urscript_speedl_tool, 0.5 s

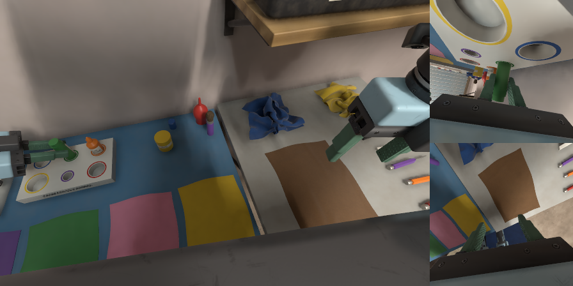R 222 245 147, 0 100 2, 100 0 -1, 70. L -418 433 273, 71 53 47, -55 0 84, 26. Base. Head -8 56. Camera 477, 0 83 56, 100 0 0

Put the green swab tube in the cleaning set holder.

speedl(in_tool([0.000, 0.000, 0.000, 0.00, 0.00, 0.00]), a=5) # right
rq_move(92) # right
speedl(in_tool([0.006, 0.000, 0.004, 0.00, 0.00, 0.01]), a=5) # left
rq_move(208) # left
set_base([0.000, 0.000, 0.000])
set_head([0.00, 0.00])
